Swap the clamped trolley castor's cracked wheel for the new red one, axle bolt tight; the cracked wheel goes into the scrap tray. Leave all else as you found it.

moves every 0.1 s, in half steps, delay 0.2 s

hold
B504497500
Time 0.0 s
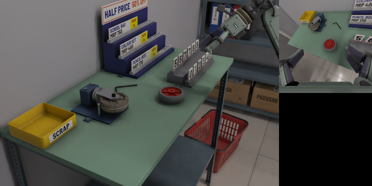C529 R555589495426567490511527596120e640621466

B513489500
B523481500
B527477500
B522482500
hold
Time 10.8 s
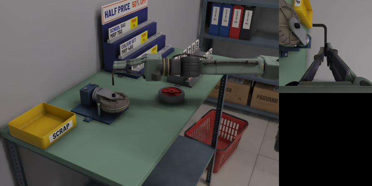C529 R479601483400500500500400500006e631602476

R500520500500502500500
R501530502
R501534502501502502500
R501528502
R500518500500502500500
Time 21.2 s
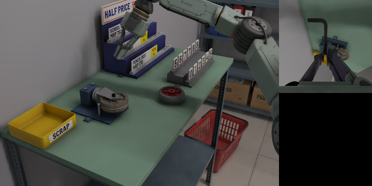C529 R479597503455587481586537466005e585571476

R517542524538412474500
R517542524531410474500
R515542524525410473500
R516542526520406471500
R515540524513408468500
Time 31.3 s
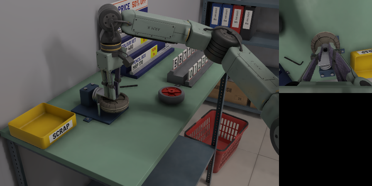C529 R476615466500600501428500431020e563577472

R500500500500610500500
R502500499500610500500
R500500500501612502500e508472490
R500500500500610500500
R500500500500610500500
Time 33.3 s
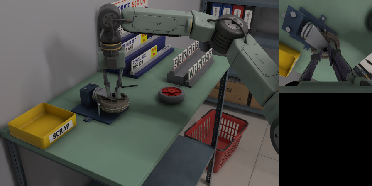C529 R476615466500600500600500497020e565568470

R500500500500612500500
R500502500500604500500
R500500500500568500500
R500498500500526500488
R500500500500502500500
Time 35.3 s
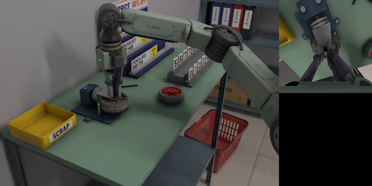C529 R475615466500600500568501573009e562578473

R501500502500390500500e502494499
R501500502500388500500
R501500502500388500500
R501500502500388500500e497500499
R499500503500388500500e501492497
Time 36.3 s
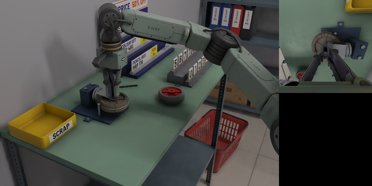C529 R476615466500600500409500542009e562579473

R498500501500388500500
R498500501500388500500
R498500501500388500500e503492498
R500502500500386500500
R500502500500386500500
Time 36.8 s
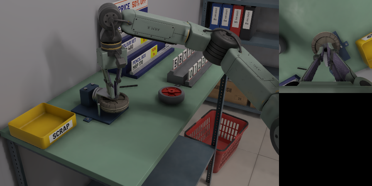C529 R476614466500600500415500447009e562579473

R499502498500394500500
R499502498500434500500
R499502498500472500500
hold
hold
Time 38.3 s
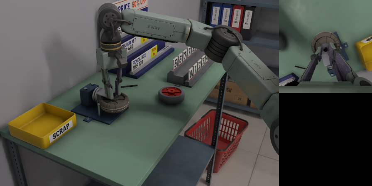C529 R476615466500600501409501458020e563576472

R500500500501612502500
R500498500501612502500
R500500500500610500500
R500500500500610500500
R500500500500612500500e503496498
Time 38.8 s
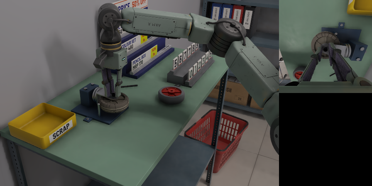C529 R476615466500600500416500554020e564570470

R500500500500612500500
R500500500500614500500e501504502
R499500498500614500500e501504502
R500500500500612500500
R500500500500612500500e501504502
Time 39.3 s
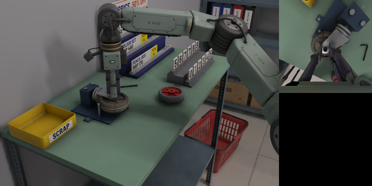C529 R476615467501600500499500600020e564568469

R500498500501614502500
R500502500500612500500e504496500
R500500500500612500500e501502502
R500500500500612500500e499504503
R500500500500614500500e500498500
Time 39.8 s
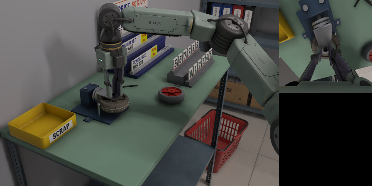C529 R476615466500600499583501555020e565568469

R500500500500614500500e498502501
R500500500500610500500
R500500500500610500500e500502500
R503498501500612500500e497504502
R500502500500606500500
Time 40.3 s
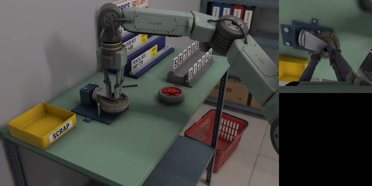C529 R475615466499600500592501460020e565568470

R500500500500570500500
R500500500500528500488
R500500500500502500500
R500500500500492500500
R500498500500482500500
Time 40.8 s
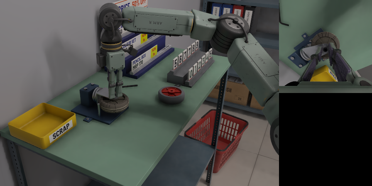C529 R476615466499600500544501410019e565567469

R502498499499468498500
R502498499499438498500
R502498499500408500496
R501498497500390500500
R502498499500386500500
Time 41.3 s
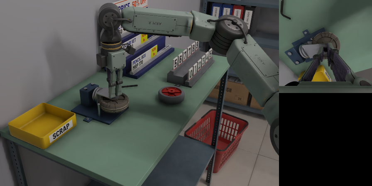C529 R475615467500600500565500424010e565569470

R502498499500384500500
R502498499500384500500
R502498499500386500500
R502498499500386500500
R503498501500384500500
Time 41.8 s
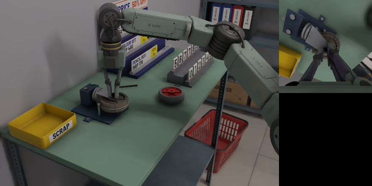C529 R475615466499600500599501511010e564574472

R503498501500386500500
R503498501500388500500
R503498501500386500500e497498499
R501498502500388500500
R501498502500388500500
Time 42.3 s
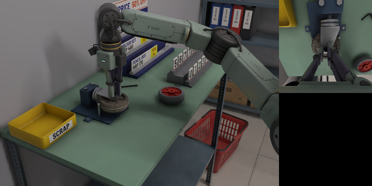C529 R475614466500600500544500590010e562578473

R501498502500386500500
R501500502500386500500e502492499
R501500502500386500500
R499500503500388500500
R499500503500390500500
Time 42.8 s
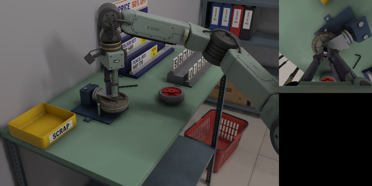C529 R476614466500600500440500580010e562578473

R499500503500388500500e505488497
R499500503500386500500
R498500501500386500500
R498500501500388500500
R498500501500390500500e502494499
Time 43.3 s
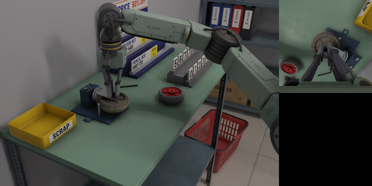C529 R476614466500600500400500493010e562579473

R498500501500388500500e505486497
R498500501500388500500
R498500501500386500500
R499500498500394500500
R499500498500430500500
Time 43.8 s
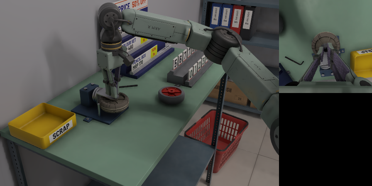C529 R476614467500600500451500413010e562579473

R499500498500472500500
hold
hold
R499500498500516500510
R499500498500536500500
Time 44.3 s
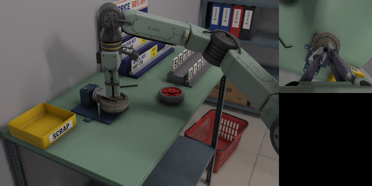C529 R476614467500600501490501401010e562580473

R499500498500568500500
R501502502500594500500
R501500502500608500500
R501500502500614500500
R500500500500612500500
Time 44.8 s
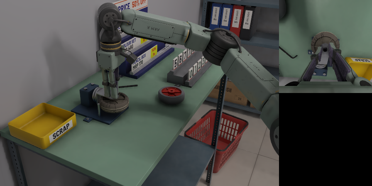C529 R476614466500600501449501414020e562579473

R500500500500612500500
R500500500500614500500
R500498500501610502500e507474493
R500500500501610502500
R500500500500610500500
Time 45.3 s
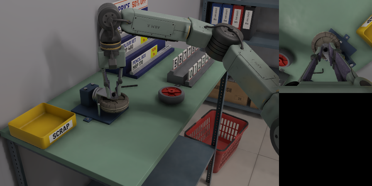C529 R476614466501600500400501497020e563574471

R500500500500612500500
R500498500500612500500
R500500500500614500500e503494498
R500500500500614500500
R500502500500612500500e503494498
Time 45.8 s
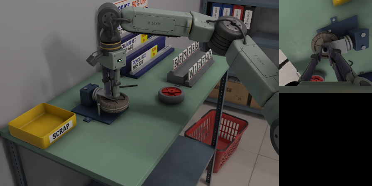C529 R476614466501600500442500582020e564568469

R500498500501612502500e499504503
R500500500501614502500
R500500500500612500500e502498499
R500500500500610500500e499504503
R500500500500612500500
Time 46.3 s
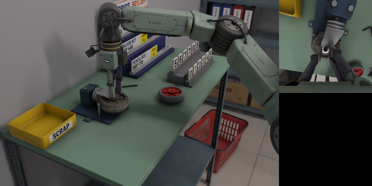C529 R476614466500600500538500592020e565568469

R500502500500610500500e501502502
R500500500500612500500e498504501
R500500500500612500500
R500500500500614500500e498502501
R502498499500614500500
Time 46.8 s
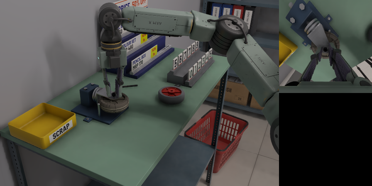C529 R476614466500600500598500520020e565569470

R500502500500612500500e501494497
R500500500500614500500
R500500500500606500500
R500498500500566500500
R500498500500526500488
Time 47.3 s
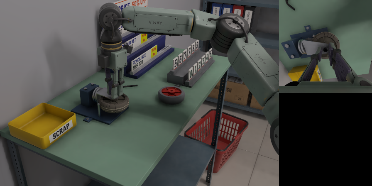C529 R476615466499600500568500427020e565566469

R500500500500500500500
R500500500500492500500
R500500500500482500500
R500498500500470500500
R500498500500438500500
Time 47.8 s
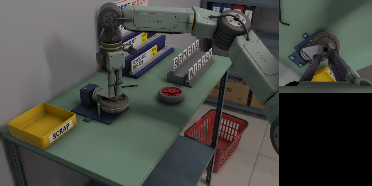C529 R476614466499600500546500411011e566564468

R500498500500408500500
R500498500500392500500
R502498499500390500500
R502498499500388500495
R502498499499388498500
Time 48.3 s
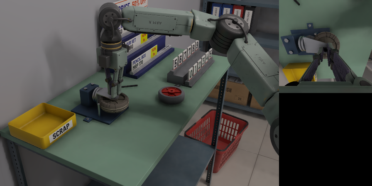C529 R475614466499600500589501454010e565568470

R502498499499388498500
R502498499500386500500
R502498499500386500500
R503498501500388500500
R501498502499390498500
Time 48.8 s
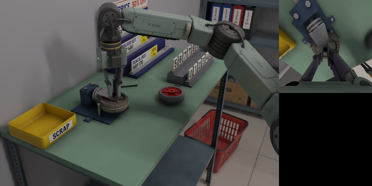C529 R475614466500600500587500550010e564574471

R501498502499388498500
R501498502500388500500
R501500502500388500500e498506501
R501500502500388500500e502494499
R501500502500388500500
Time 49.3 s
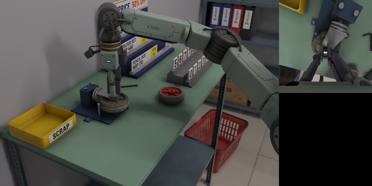C529 R476614466500600499506501600010e562578473

R501500502500388500500
R501500502500388500500e500500500
R501500502500388500500e503490498
R499500503500386500500
R498500501500388500500
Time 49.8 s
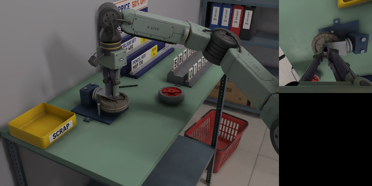C529 R476614466500600500420500560010e562579473

R498500501500388500500e499496498
R498500501500388500500e502486496
R498500501500388500500
R498500501500388500500
R500500500500388500500
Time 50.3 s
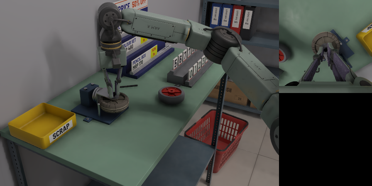C529 R476614466500600500407500464010e562577472

R500500500500386500500
R500500500500392500500
R500500500500432500500
R500500500500474500500
hold
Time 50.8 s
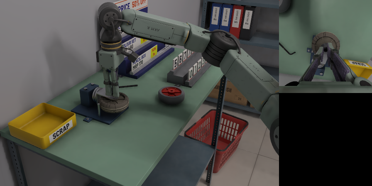C529 R476614466500600501478501402010e561581473

hold
R500500500500516500510
R500500500500536500500
R500502500500566500500
R500500500500592500500
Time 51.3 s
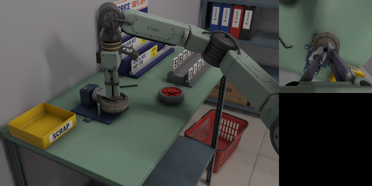C529 R476614467500600501486501401011e561581473

R500500500500608500500
R500500500500612500500
R500500500500614500500
R500500500501612502500
R500498500501608502500
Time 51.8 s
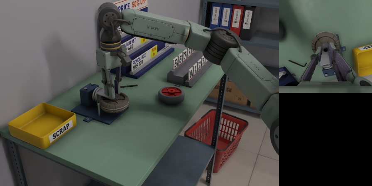C529 R476614466501600501420501440020e562578472

R500500500500610500500
R500500500500612500500
R500500500500612500500
R502500499500612500500
R500500500501612502500
